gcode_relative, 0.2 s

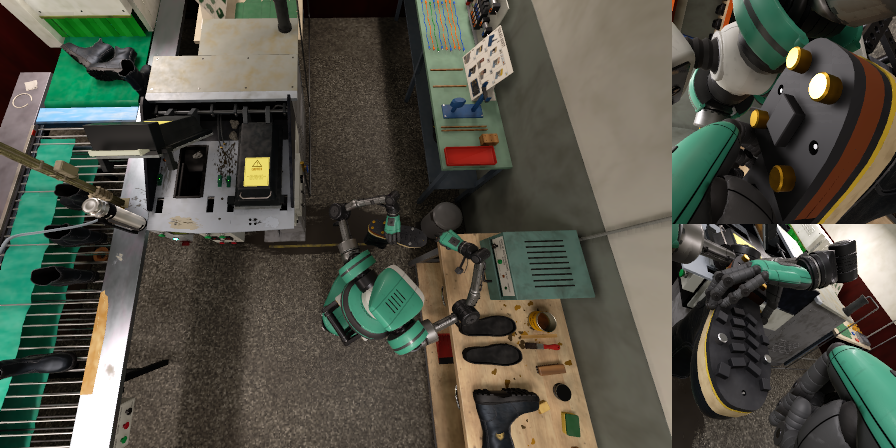R 451 71 1195, 7 26 -96, -27 94 23, 0, tips 21 44 81, 17 48 125, 7 44 74, -10 40 66, -22 38 60. L 324 233 1123, 25 -35 -90, 80 60 -1, 80, tips 20 -1 125, 21 -95 125, 4 -97 125, -12 -98 122, -27 -91 108. Base. Camera -123 149 2448, 17 21 -96, 81 -58 1

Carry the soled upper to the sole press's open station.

T2 G91 G1 X-0.5 Y-0.3 Z0.1 A0.0 B0.0 C0.0 S65.6
M100 (base) -15.8 22.8 0.8
